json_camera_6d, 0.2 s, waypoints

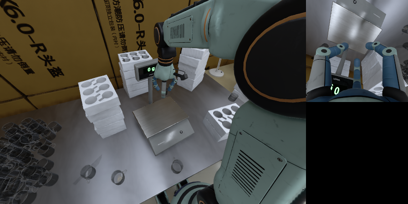R 53 -56 565, 2 68 73, -91 31 -26, 50, tips 0 -33 147, 29 16 147, -28 16 147. Base. Head -22 47. Camera 1505, 0 -68 -73
{"arm": {"position": [0.053, -0.056, 0.565], "rotation": [0.406, 0.665, -0.627, -0.914, 0.312, -0.261], "gripper": 0.050, "thumb": [0.000, -0.033, 0.147], "index": [0.029, 0.016, 0.147], "middle": [-0.028, 0.016, 0.147]}, "base": [0.000, 0.000, 0.000], "head": [-0.387, 0.820]}

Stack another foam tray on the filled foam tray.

{"arm": {"position": [-0.014, -0.060, 0.559], "rotation": [0.492, 0.634, -0.597, -0.871, 0.361, -0.333], "gripper": 0.051, "thumb": [0.000, -0.033, 0.147], "index": [0.030, 0.016, 0.147], "middle": [-0.029, 0.017, 0.147]}, "base": [0.000, 0.000, 0.000], "head": [-0.386, 0.820]}
